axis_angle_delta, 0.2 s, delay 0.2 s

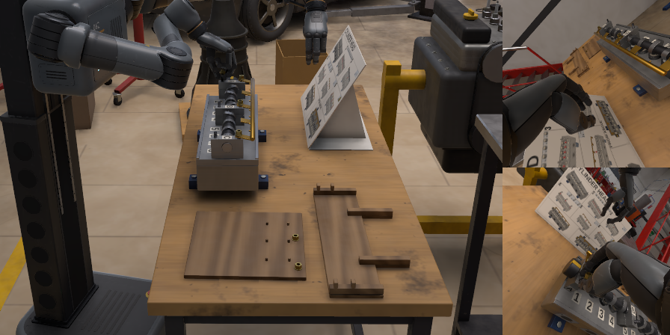R 364 255 189, 7 -8 -99, 97 24 5, 5, tips 17 36 123, 24 57 124, 6 58 124, -13 40 67. L 620 340 235, 1 0 -100, -27 96 0, 20, tips 17 -29 123, 25 -65 125, 6 -65 124, -13 -40 67. Base. Camera 927 -1641 865, -21 87 -45, 97 24 0

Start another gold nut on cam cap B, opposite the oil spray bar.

right position: 0.0 0.0 0.0; gripper: 2.1; thumb: 0.0 -0.8 0.0; index: 0.1 0.8 0.0; middle: 0.0 0.8 0.0; ring: 0.0 0.0 0.0
left position: 0.0 0.0 0.0; gripper: 2.0; thumb: 0.0 0.0 0.0; index: 0.0 0.1 -0.1; middle: 0.0 0.1 0.0; ring: 0.0 0.0 -0.1
base: 0.0 0.0 0.0
